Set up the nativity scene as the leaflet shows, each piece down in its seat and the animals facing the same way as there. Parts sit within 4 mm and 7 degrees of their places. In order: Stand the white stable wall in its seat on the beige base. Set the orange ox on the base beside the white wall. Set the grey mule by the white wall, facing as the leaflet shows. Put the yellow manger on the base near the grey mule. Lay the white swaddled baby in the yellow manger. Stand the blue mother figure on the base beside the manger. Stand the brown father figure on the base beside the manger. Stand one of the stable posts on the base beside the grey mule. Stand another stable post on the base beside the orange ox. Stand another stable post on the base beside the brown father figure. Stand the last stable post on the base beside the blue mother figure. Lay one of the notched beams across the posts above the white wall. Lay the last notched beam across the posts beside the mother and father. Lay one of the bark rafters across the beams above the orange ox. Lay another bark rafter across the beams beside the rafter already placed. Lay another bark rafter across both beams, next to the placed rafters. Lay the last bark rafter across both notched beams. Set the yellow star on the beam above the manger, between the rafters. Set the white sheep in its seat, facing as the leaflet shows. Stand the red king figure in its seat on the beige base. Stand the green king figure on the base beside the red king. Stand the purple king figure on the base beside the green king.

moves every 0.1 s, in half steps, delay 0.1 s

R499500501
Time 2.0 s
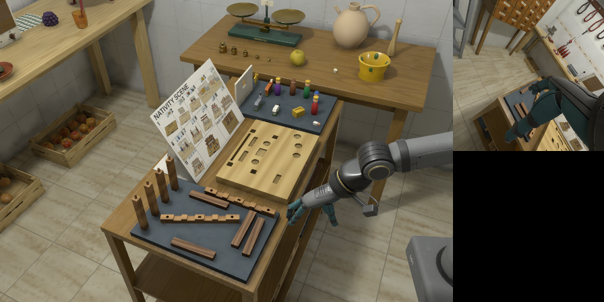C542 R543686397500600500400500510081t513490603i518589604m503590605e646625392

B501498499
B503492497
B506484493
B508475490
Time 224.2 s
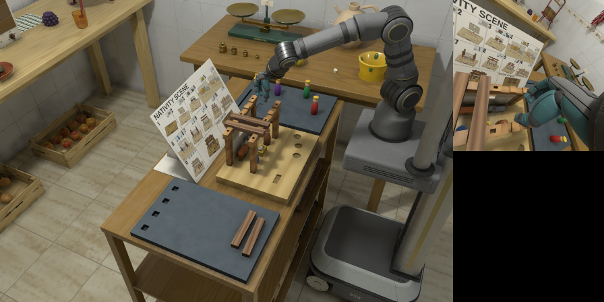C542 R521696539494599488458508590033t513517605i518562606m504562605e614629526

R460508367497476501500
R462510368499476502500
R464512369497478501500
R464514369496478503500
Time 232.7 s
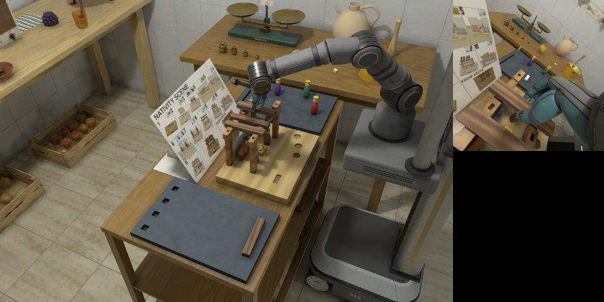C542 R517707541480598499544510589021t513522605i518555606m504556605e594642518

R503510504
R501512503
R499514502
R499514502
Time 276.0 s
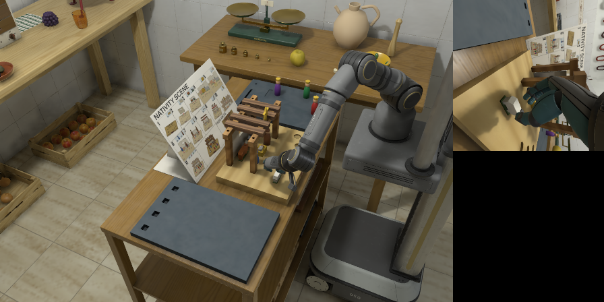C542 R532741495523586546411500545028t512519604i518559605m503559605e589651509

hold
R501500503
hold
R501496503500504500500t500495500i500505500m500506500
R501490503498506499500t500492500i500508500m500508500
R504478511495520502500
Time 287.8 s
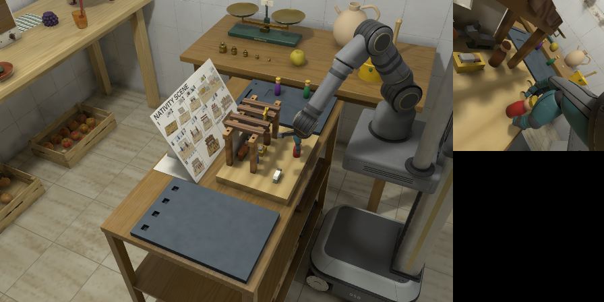C542 R554740526502600499511501599044t512511605i518567605m503568605e601635524

R501434507
R506440529500510500500
R515452565500520500500
R524470601500528500500
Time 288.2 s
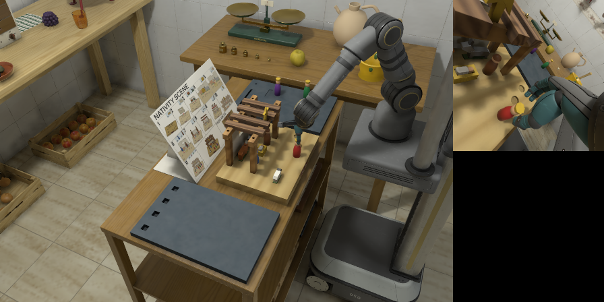C542 R554729527501600499513501599044t512511605i518567605m503568605e608631526

R528482625502528501500
R531490633502526501500
R532494636502526501500
R532496636500524500500
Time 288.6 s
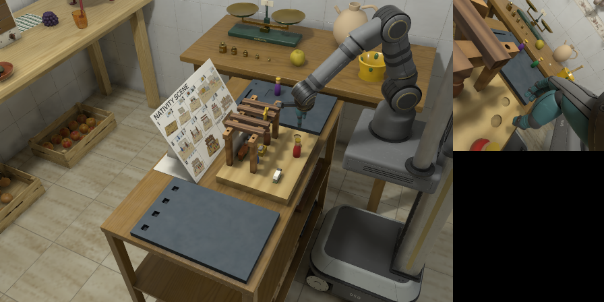C542 R558725545501600499528501596044t512511605i518567605m503568605e614629530

R532498636500524500500
R532498636502522501500
R534498637503522499500
R532498636503520499500
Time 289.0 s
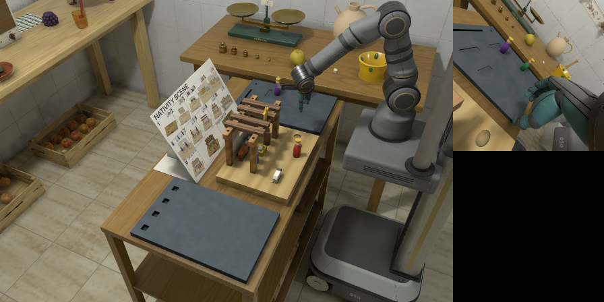C542 R564725568500600498542501591044t512511605i518567605m503568605e616628535

R532500636502522501500
R532502636502522501500
R532502636502522501500
R532502636503524499500
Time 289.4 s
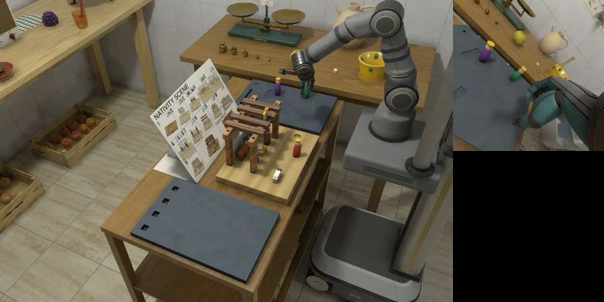C542 R569725591500600499553501585044t512511605i518567605m503568605e613630540

R532504636502526501500e467528558
R530512626502528501500
R526522611502528501500
R517528579502522501500
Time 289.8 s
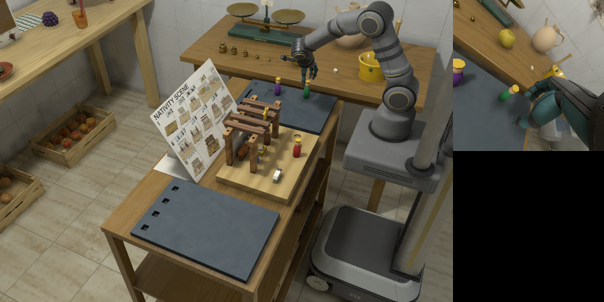C542 R575725614500600499565500576044t512511605i518567605m503568605e607634549

R509528545502514501500
R503520517
hold
hold
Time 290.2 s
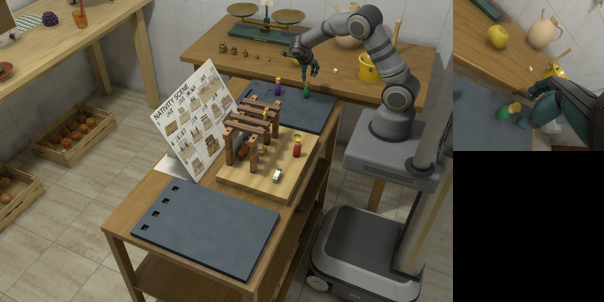C542 R577730625500600500573500569044t513511605i518567605m503568605e603639556

hold
R500500500
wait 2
R499510502
R499520502
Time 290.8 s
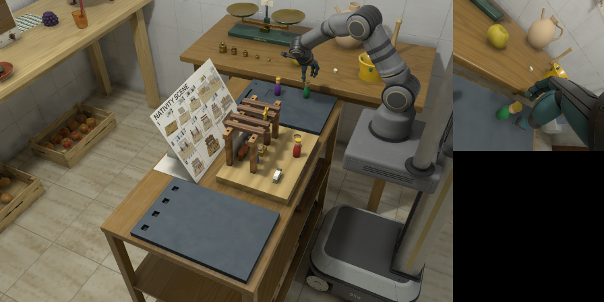C542 R577730624500600500573500569044t512511605i518567605m503568605e603639556

R498538504499500497500
R498550504
R498560504
R501560503
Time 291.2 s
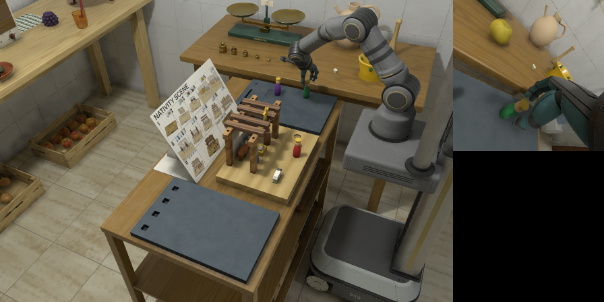C542 R577737625501600500573499569044t513511605i518567605m503568605e600642557

R501554503
R502544501
R500530500
R500516500
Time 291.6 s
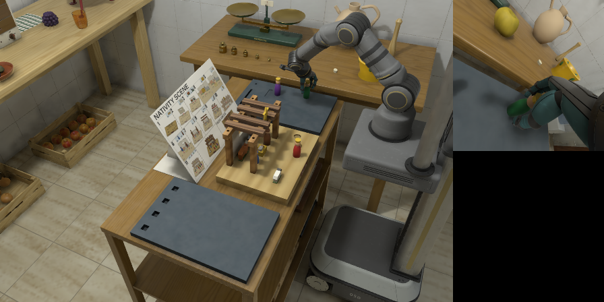C542 R577746625501600500573499569044t512511605i518567605m503568605e596646559

hold
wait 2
Rt500506500i500495500m500495500
R500500500
Ri500495500m500495500
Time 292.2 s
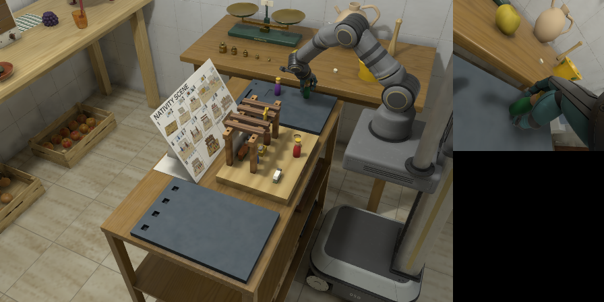C542 R577747625501600500573499569043t513512605i518566605m503567605e595647560

Rt500505500i500495500m500495500
Rt500505500i500495500m500495500
Rt500505500i500495500m500495500
Rt500505500i500495500m500495500
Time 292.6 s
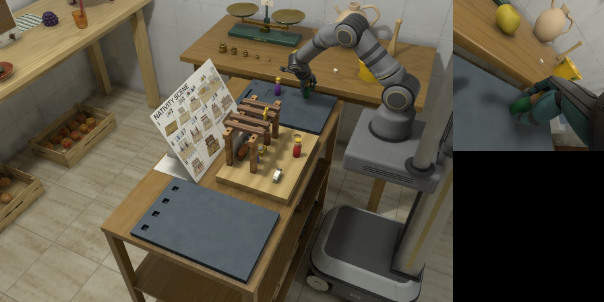C542 R577747625501600500573499569029t513518605i518560605m503561605e595647560

Rt500506500i500495500m500495500
Rt500501500i499500500m500494500
Rt500503499i500498499m500499499
Rt500507498i500495499m500499499
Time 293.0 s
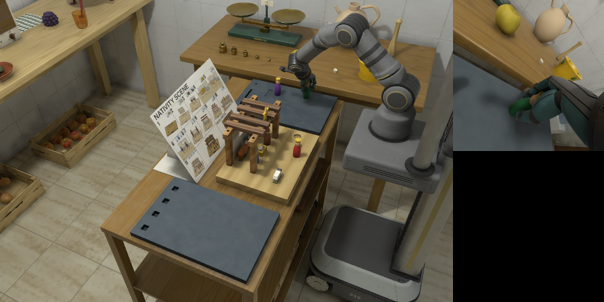C542 R577747625501600500573499569023t513521605i518557606m503556606e595647560

hold
hold
Rt501506499m500498499
R500496500
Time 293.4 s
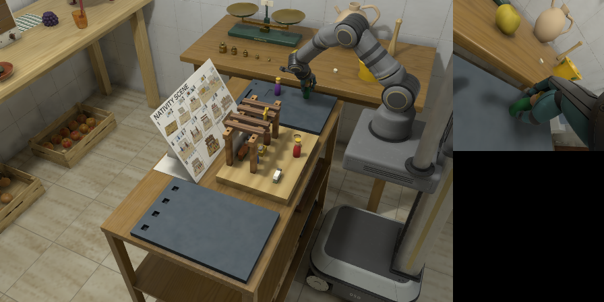C542 R577747625501600500573499569023t512521605i518557606m503556605e595647560

R500488500
R499468493500494500500
R495442478500484500500
R489432450500472500500
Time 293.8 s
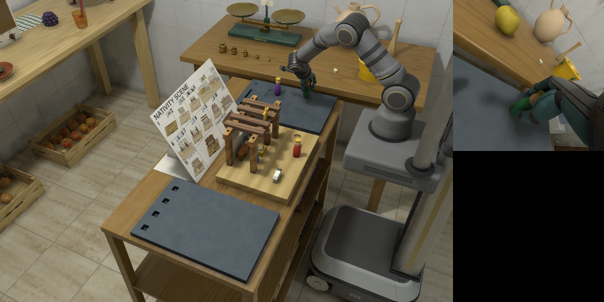C542 R577746625501600500572499569022t512521605i518557606m503556605e596646559

R480440417500462500500
R476460390500458500500
R471476377500458500500
R471486372498460499500
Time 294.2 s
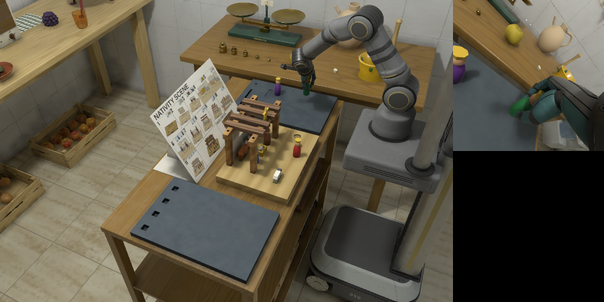C542 R574736613501600500557499582022t513521605i518557606m503556605e603636550

R469490371498462499500
R472494371498462499500
R471496372499464502500
R472498371499464502500
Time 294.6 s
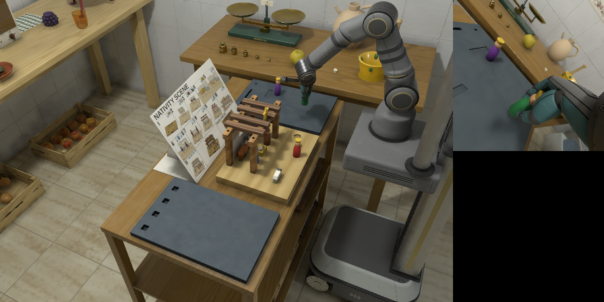C542 R569733591501600501537499593022t513521605i518557606m503556605e610631540

R469500371497464501500
R469502371498464499500
R471502372498462499500
R471506372500460500500
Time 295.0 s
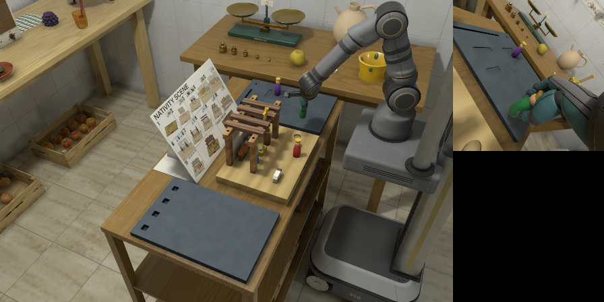C542 R564733569500600500516500599022t513521605i518557606m503556605e615628534

R471508372497458501500
R474518385497456501500
R479530405497458501500
R486538438498466499500
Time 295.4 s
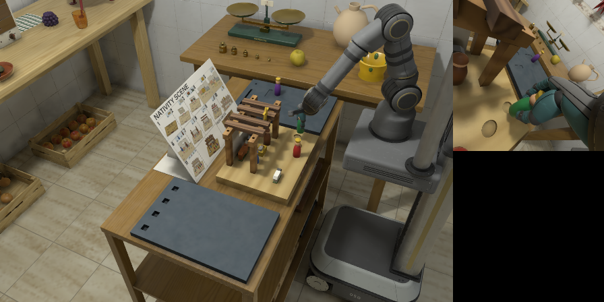C542 R559735547499600500492500600022t513521605i518557606m503556605e615628529

R492534467
R496522489
R500510500
R501502503499500502500
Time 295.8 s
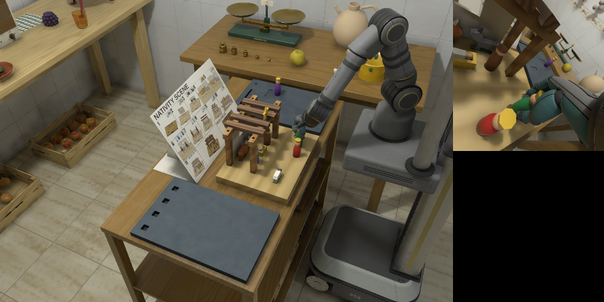C542 R557741539500600500477500597022t513521605i518557606m503556605e610630527

R501500503
hold
hold
R499504502501500503500
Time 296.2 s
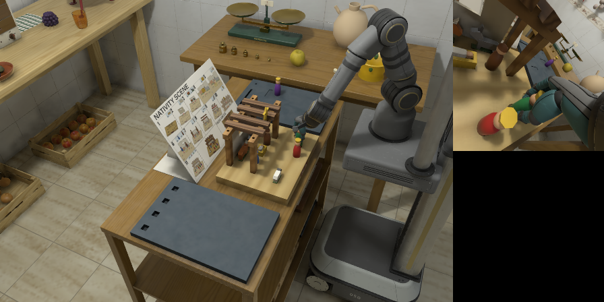C542 R557741539499600500477500597022t513521605i518557606m503556605e610630527

R500506504500500504500
R500510504500500504500
R502510505500500504500
R500510504
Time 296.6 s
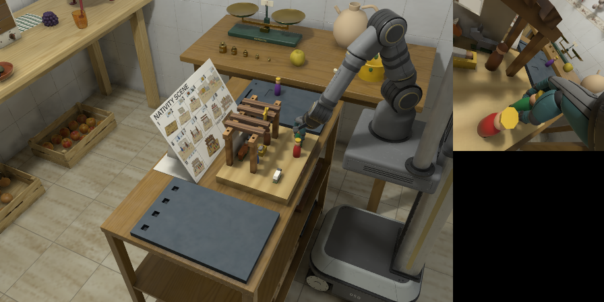C542 R557742539497600500477500597022t513521605i518557606m503556605e610630527

R501512503e488506505
R499514502
R499514502
R499510502
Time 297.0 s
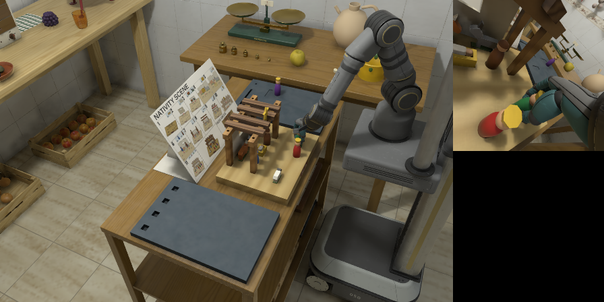C542 R557744539496600500477499597022t513521605i518557606m503556605e608631527

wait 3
Rt501503499i500498499m500499500
Rt499500500i500499500m500500501
Rt500499500i500501500m500501500
Rt500498500i500502500m500502500
Rt500498500i500503500m500503499
Rt500497500i500503500m500503500
Rt500493500i500508500m500508500
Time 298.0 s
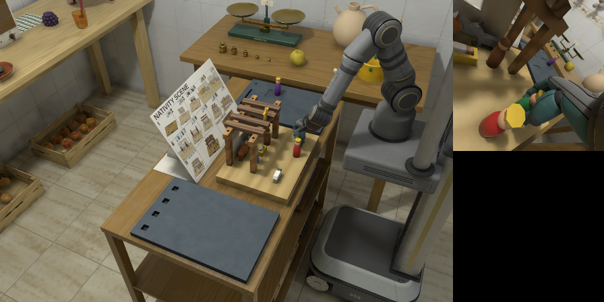C542 R557745539496600500477499597027t512519605i518559606m503557605e607632527

Rt500492500i499508500m500509501
Rm500507500
Rm500504500
hold
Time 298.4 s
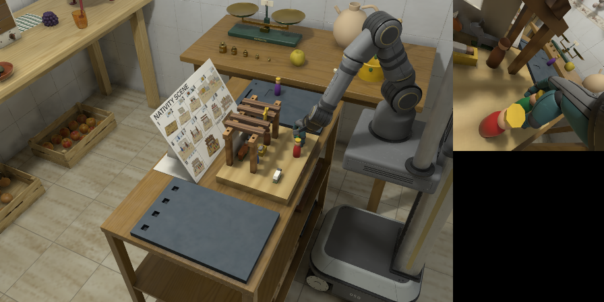C542 R557745539496600500477499597042t512512605i518567606m503566606e607632527

hold
R499496502
R499488502
R501476503
R502462501
